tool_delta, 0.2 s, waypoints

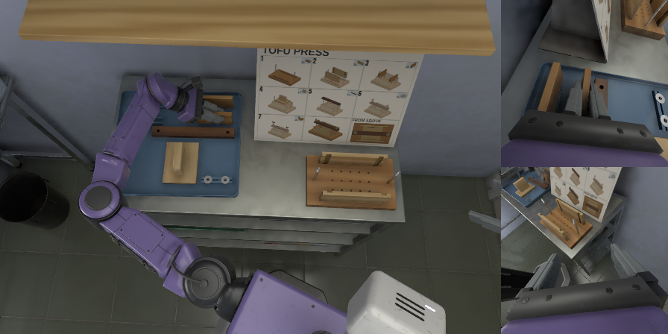R 540 840 226, -56 64 53, 69 0 72, 94. L -100 997 531, 76 65 -2, -2 0 -100, 15. Base. Camera 1048, -1 94 35, 100 1 0

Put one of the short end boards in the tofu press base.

R500500500 L513502491500500500485 B500500500
